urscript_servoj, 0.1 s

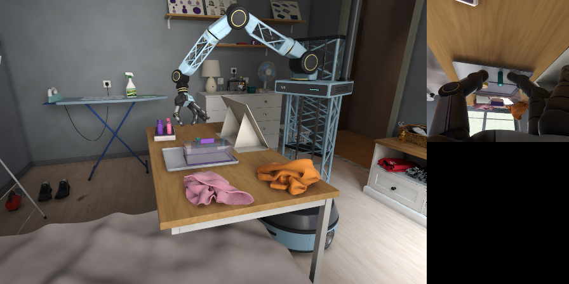R joints 23 57 -22 87 48 58 126, 692 -355 894, 11 36 -93, -96 28 0, 39, tips 0 -33 176, 30 125 157, 0 30 178, -30 124 157. Torso joints 593. Base. Camera 1487 837 1223, -61 -73 -30, -77 64 0
servoj([0.3929, 0.9993, -0.3876, 1.5124, 0.8405, 1.0102, 2.2049])
rq_move(189)
set_thumb([0.000, -0.033, 0.176])
set_index([0.030, 0.125, 0.157])
set_middle([0.000, 0.030, 0.178])
set_ring([-0.030, 0.124, 0.157])
set_torso([0.593])
set_base([0.000, 0.000, 0.0000])

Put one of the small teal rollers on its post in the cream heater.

servoj([0.2671, 0.9787, -0.4162, 1.5704, 0.7691, 0.9078, 2.1902])
rq_move(188)
set_thumb([0.000, -0.032, 0.176])
set_base([0.000, 0.000, 0.0001])
